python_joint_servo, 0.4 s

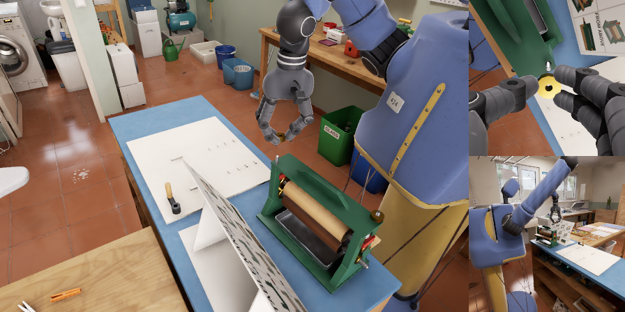R joints 140 18 -111 121 -63 38 -156, 555 27 1181, 0 -2 -100, 98 -20 1, 15, tips 0 -20 176, 15 16 178, -15 18 177. Torso joints 644. Base. Camera 830 580 1595, -21 -75 -62, -96 27 0
arm.servo_j([2.446, 0.316, -1.935, 2.115, -1.095, 0.669, -2.715])
arm.gripper.move(0.015)
arm.move_thumb(0.000, -0.020, 0.176)
arm.move_index(0.015, 0.016, 0.178)
arm.move_middle(-0.015, 0.018, 0.177)
torso.move(0.644)
base.move(0.000, 0.000, 0.000)

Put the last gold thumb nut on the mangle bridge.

arm.servo_j([2.427, 0.320, -1.936, 2.130, -1.082, 0.643, -2.712])
arm.gripper.move(0.000)
arm.move_thumb(0.000, -0.003, 0.168)
arm.move_index(0.015, 0.004, 0.172)
arm.move_middle(-0.015, 0.005, 0.173)
